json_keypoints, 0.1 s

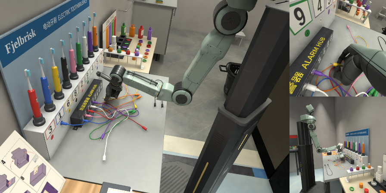R 535 256 28, 7 38 -92, 56 -78 -28, 0, tips 22 46 128, 25 71 130, 8 54 76, -14 52 67. Base. Camera -314 815 844, 55 -58 -60, -66 -75 11
{"arm": {"points": [527.0, 209.9, 138.4, 529.2, 263.4, 30.5, 540.4, 247.8, 24.9], "thumb": [22.3, 45.7, 128.1], "index": [24.9, 71.4, 129.8], "middle": [8.0, 53.6, 76.2], "ring": [-13.5, 52.1, 67.1]}, "base": [0.0, 0.0, 0.000]}

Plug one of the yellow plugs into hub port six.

{"arm": {"points": [527.8, 210.7, 138.3, 530.3, 264.1, 30.4, 541.3, 248.4, 24.8], "thumb": [23.6, 54.6, 123.9], "index": [26.1, 62.6, 125.7], "middle": [8.1, 53.1, 76.5], "ring": [-13.5, 52.2, 67.1]}, "base": [-0.1, 0.0, 0.000]}
